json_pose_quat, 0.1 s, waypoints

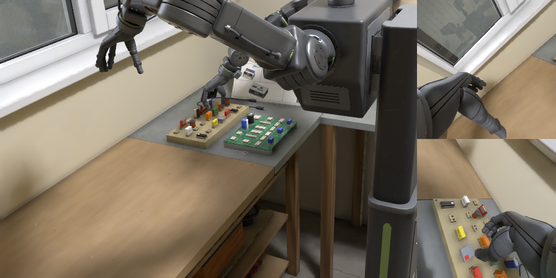R 579 -263 91, -2 0 -100, 87 49 -2, 33, tips 12 16 105, 20 62 105, 5 62 105, -8 34 55, -18 33 50. L 503 266 416, 0 0 -100, -100 0 0, 81, tips 13 10 103, 18 -89 104, 3 -90 105, -11 -90 102, -24 -88 86. Base. Camera -308 1170 796, 49 -75 -44, -86 -51 -9
{"right": {"position": [0.579, -0.263, 0.091], "rotation": [0.011, -0.504, -0.864, 0.004], "gripper": 0.033, "thumb": [0.012, 0.016, 0.105], "index": [0.020, 0.062, 0.105], "middle": [0.005, 0.062, 0.105], "ring": [-0.008, 0.034, 0.055], "little": [-0.018, 0.033, 0.050]}, "left": {"position": [0.503, 0.266, 0.416], "rotation": [0.001, 0.707, -0.707, -0.001], "gripper": 0.081, "thumb": [0.013, 0.010, 0.103], "index": [0.018, -0.089, 0.104], "middle": [0.003, -0.090, 0.105], "ring": [-0.011, -0.090, 0.102], "little": [-0.024, -0.088, 0.086]}, "base": [0.000, 0.000, 0.000]}

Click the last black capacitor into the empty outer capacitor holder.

{"right": {"position": [0.650, -0.267, 0.091], "rotation": [0.002, -0.685, -0.729, 0.002], "thumb": [0.012, 0.017, 0.105]}, "left": {"position": [0.502, 0.266, 0.416], "rotation": [0.001, 0.707, -0.707, 0.000]}}
